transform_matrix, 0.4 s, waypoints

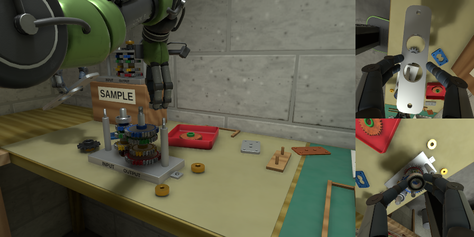R 459 -116 170, 1 0 -100, -55 -83 0, 30, tips 0 -22 143, 12 24 146, -12 25 146. L 432 176 190, -2 -4 -100, 98 17 -3, 47, tips 0 32 145, 12 -30 146, -12 -35 146. Base. Camera -14 -484 286, 81 53 -26, 54 -84 -2
right matrix: 0.832 -0.555 0.006 0.459 -0.555 -0.832 -0.003 -0.116 0.006 -0.001 -1.000 0.170; gripper: 0.030; thumb: 0.000 -0.022 0.143; index: 0.012 0.024 0.146; middle: -0.012 0.025 0.146
left matrix: -0.175 0.984 -0.020 0.432 0.984 0.174 -0.040 0.176 -0.036 -0.026 -0.999 0.190; gripper: 0.047; thumb: 0.000 0.032 0.145; index: 0.012 -0.030 0.146; middle: -0.012 -0.035 0.146
base: 0.000 0.000 0.000

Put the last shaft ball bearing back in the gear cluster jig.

right matrix: 0.832 -0.554 0.001 0.431 -0.554 -0.832 0.002 -0.086 0.000 -0.002 -1.000 0.180; gripper: 0.015; thumb: 0.000 0.009 0.128; index: 0.012 -0.006 0.133; middle: -0.012 -0.006 0.133
left matrix: -0.173 0.985 -0.020 0.432 0.984 0.172 -0.040 0.175 -0.036 -0.026 -0.999 0.190; gripper: 0.032; thumb: 0.000 0.005 0.136; index: 0.012 -0.013 0.141; middle: -0.012 -0.007 0.138
